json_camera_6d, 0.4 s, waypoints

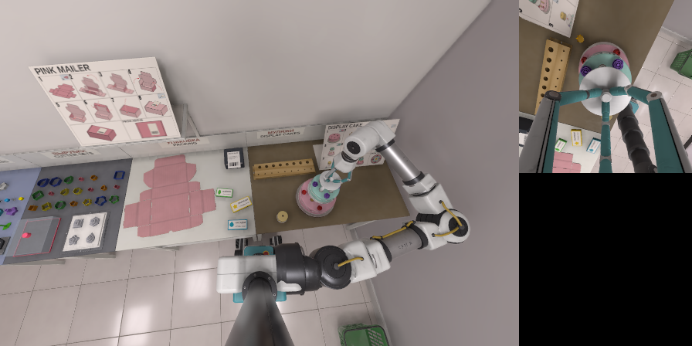R 329 28 875, 1 44 90, -5 90 -44, 14, tips 0 -13 198, 13 7 199, -11 7 199. Base. Camera 1109, -1 -42 -91
{"arm": {"position": [0.329, 0.028, 0.875], "rotation": [0.998, 0.044, -0.033, -0.054, 0.897, -0.439], "gripper": 0.014, "thumb": [0.000, -0.013, 0.198], "index": [0.013, 0.007, 0.199], "middle": [-0.011, 0.007, 0.199]}, "base": [0.000, 0.000, 0.000]}

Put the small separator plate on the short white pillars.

{"arm": {"position": [0.330, 0.033, 0.883], "rotation": [0.998, 0.049, -0.043, -0.063, 0.900, -0.431], "gripper": 0.000, "thumb": [0.000, 0.001, 0.194], "index": [-0.006, -0.004, 0.191], "middle": [0.007, -0.003, 0.191]}, "base": [0.000, 0.000, 0.000]}
